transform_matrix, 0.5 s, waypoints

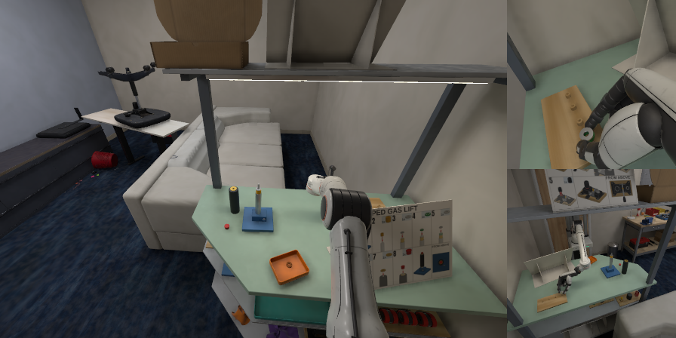R 814 -304 47, 57 -43 -70, -61 -79 0, 8, tips 21 45 176, 22 86 178, 9 62 96, -14 57 86, -30 58 77. Base. Camera 32 162 762, 83 6 -56, 7 -100 0
matrix: 0.552 -0.611 0.568 0.814 -0.430 -0.791 -0.434 -0.304 0.715 -0.005 -0.699 0.047; gripper: 0.008; thumb: 0.021 0.045 0.176; index: 0.022 0.086 0.178; middle: 0.009 0.062 0.096; ring: -0.014 0.057 0.086; little: -0.030 0.058 0.077
base: 0.000 0.000 0.000

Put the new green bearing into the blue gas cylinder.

matrix: 0.573 -0.569 0.589 0.784 -0.401 -0.822 -0.404 -0.219 0.715 -0.005 -0.700 0.089; gripper: 0.000; thumb: 0.022 0.050 0.175; index: 0.023 0.081 0.177; middle: 0.009 0.063 0.095; ring: -0.015 0.059 0.086
